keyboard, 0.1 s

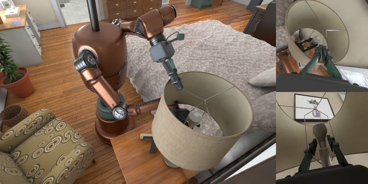R 258 598 353, 5 -65 -76, -100 0 -6, 44. L 168 405 416, 46 69 -56, -52 -31 -80, 3. Camera 1079, 0 73 68, 100 -1 0

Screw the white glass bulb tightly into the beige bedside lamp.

R> f1 z15 L> x3
